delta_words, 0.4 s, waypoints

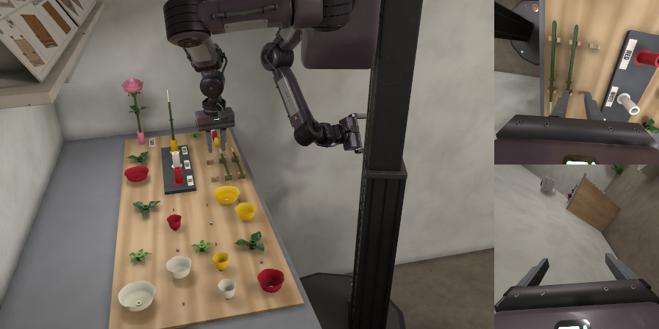R 422 668 1494, 90 18 40, 12 79 -60, 110. L -117 596 1264, -2 100 6, -96 0 -27, 30. Base. Camera 1552, -2 46 89, 100 4 0

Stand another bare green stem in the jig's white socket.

R right 0 L right 21 down 2 near 11 tipnear 13 cw 4 tipright 4 B500500500
